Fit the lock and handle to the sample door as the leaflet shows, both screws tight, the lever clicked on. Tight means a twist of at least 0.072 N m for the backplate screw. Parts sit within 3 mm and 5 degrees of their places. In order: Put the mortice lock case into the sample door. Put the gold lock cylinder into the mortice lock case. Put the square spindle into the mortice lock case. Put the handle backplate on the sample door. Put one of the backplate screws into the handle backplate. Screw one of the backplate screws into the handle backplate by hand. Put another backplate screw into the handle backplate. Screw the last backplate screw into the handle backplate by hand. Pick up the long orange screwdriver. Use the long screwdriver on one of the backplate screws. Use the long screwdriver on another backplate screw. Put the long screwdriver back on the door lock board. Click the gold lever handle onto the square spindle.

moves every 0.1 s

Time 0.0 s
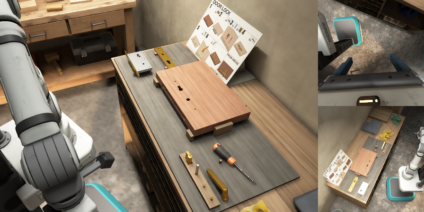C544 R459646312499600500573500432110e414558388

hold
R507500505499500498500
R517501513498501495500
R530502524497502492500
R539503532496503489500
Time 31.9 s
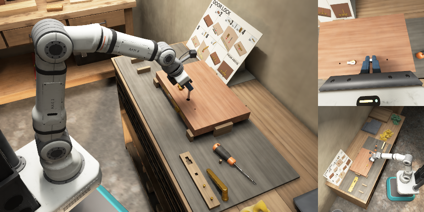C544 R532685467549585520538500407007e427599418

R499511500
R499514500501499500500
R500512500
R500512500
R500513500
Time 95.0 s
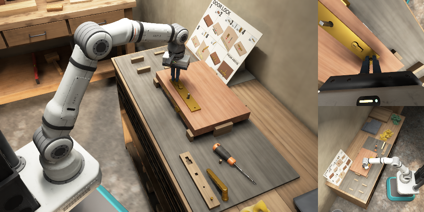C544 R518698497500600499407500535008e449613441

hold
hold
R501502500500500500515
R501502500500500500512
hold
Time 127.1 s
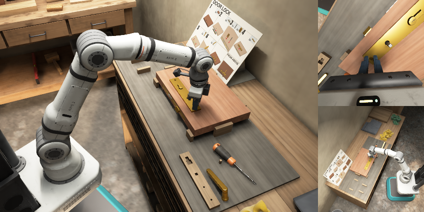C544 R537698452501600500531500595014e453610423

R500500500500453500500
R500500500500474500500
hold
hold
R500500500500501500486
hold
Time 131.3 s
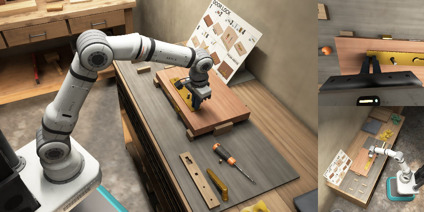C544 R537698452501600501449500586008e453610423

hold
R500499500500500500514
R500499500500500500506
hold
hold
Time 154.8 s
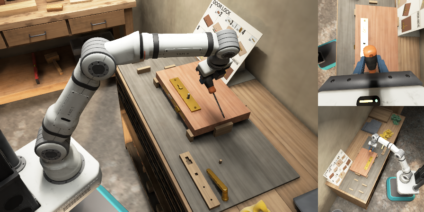C544 R543660453490589544589488544033e457611414

R480498543518504509500
R480497542518504510500
R479497541519503510500
R479495541518503510500
R478493540518503510500
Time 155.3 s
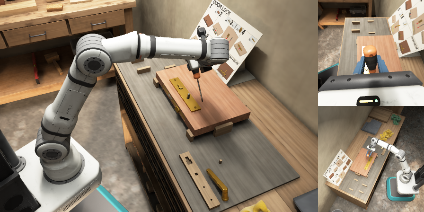C544 R532658474480569569593491536033e454609415

R478491540518502510500
R477490539518502511500
R477490538518502511500
R478491537517502510500
R480495533516502509500
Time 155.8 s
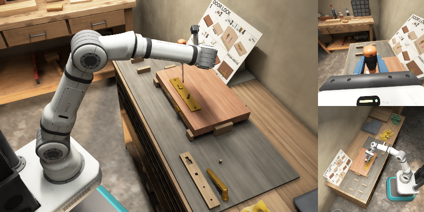C544 R521654493473541587595497531033e450608418

R485502525512501508500
R491508515507501505500
R496507507503501502500
hold
R499500500500500500500
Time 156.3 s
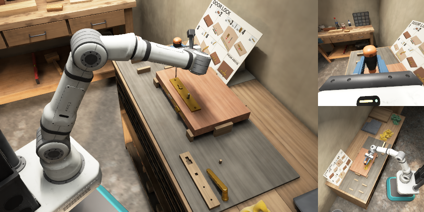C544 R518656499472531591596500529033e450608420

hold
hold
R499503500
R499506501499500501500
R499507501
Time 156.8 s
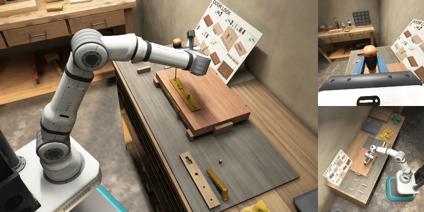C544 R517657499472532591596501530033e450608420

R500505501
R500504500
R500504500
R500503500500504500500
R501502500500508500500
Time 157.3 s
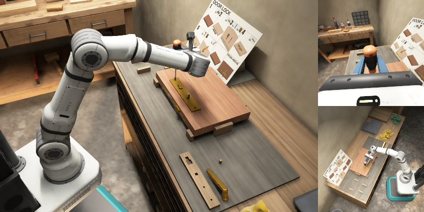C544 R517659499474532591596501527033e450608420

R501502500500514500500
R501502501499517500500
R502502501499519500500
R502502500499520500500
R502502500499521501500
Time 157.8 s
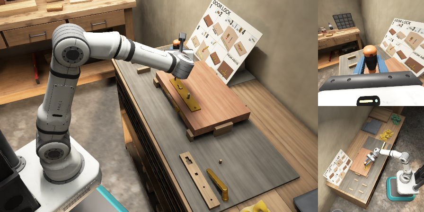C544 R518659500501531595600500499033e439602418

R502502500499521501500
R502502500499520501500
R502502499499518501500
R501502499499515501500
R501502499499511501500
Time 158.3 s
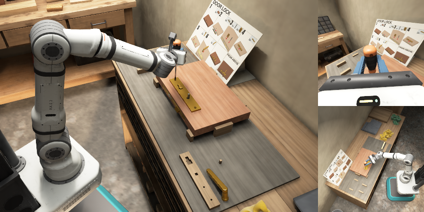C544 R519659500528531591595500470033e426598415

R500502499499507501500
hold
hold
hold
R500501500499495501500
R500500500499490501500
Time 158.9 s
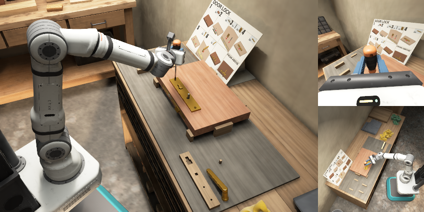C544 R518659499530532590595499469033e425598415

R500500500500491501500
R500497500500495500500
R500488499
R502478496499498500500
R505474484499495500500
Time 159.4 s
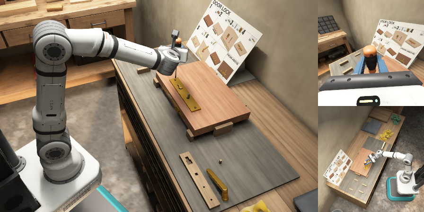C544 R519655499521533592598500478033e427599415

R510475472498491500500
R516482461498487501500
R518488456498485501500
R519495453499484500500
R519499452500483500500
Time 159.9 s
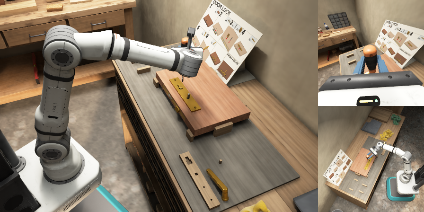C544 R525647483503536593600501496033e437601412

R518503452501483500500
R518507453502484501500
R517512456503485500500
R515517461503487500500
R511520473502491500500
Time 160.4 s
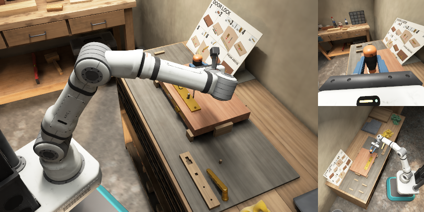C544 R534651458476534591597501525033e458611405

R505518486501495501500
R501511496501498500500
R500505499
hold
hold
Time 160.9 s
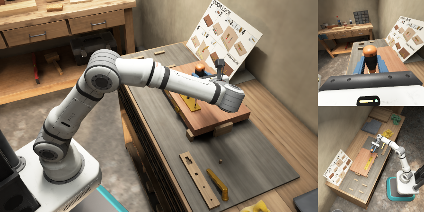C544 R536656454472532590596501529033e463614404

hold
R500501500500499500500
R500503500
R501505501
R501504501
R501504500
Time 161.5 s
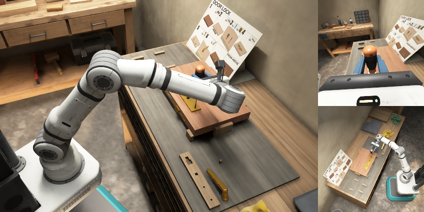C544 R536658454471532590595501530033e463615404

R500504500
R500504500
R500504500
R500503500500503500500
R501503500500508500500
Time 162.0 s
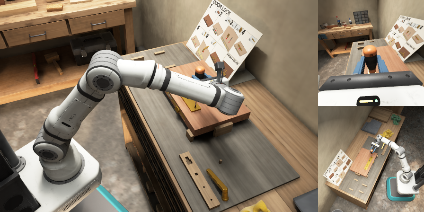C544 R536659454473531591596500528033e463615404

R501503500500513500500
R502503500499517501500
R502503501499519501500
R503502501499520501500
R503502500499520501500
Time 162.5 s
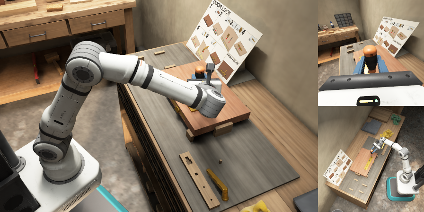C544 R537659454500531595600500500033e452608403

R503502500499520501500
R502502500499520501500
R502502499499519501500
R501502499499515501500
R501502499499511501500
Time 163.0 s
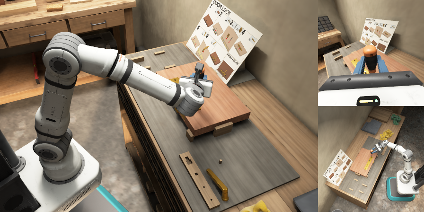C544 R537659454527531591596500472033e438602405

R501502499499507501500
hold
hold
R500502500499495501500
R499501500499489501500
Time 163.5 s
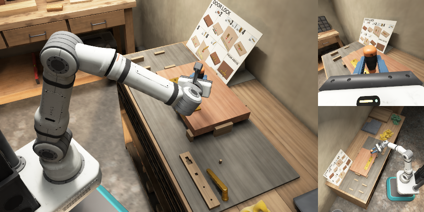C544 R537659454526531591596500472033e437601405

R500500500499490501500
R500498500
R500490500498499499500
R500482499497500499500
R500484497493499497500
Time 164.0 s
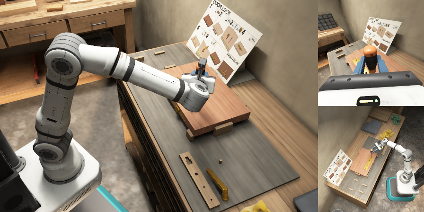C544 R537654454520534592598499478033e439602404

R501492496489498496500
R503500495485496494500
R503505493482496493500
R504510491481496493500
R505514489481496493500
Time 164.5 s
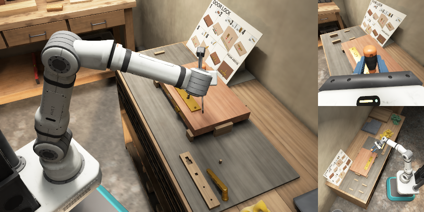C544 R539656451520557580598484487033e437601405

R508520485481495494500
R510525481481495494500
R512531475481495495500
R515536472480494495500
R516538469480493495500
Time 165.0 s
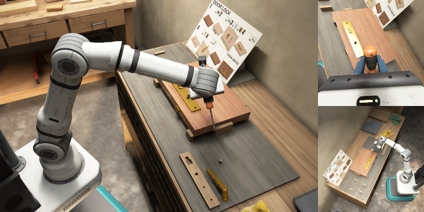C544 R545671439519578559596473505033e442603406

R517538469481493496500
R515535471481493496500
R513532473481493497500
R511528476480493497500
R510525478480492497500
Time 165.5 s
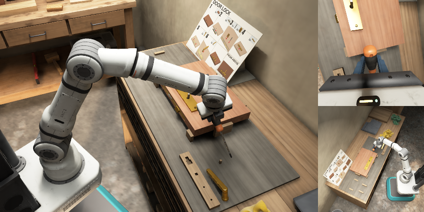C544 R551686427518592536593472524033e451607406

R510523480481492498500
R509522480481491499500
R509522479481491500500
R509522479481491500500
R509522480481492501500
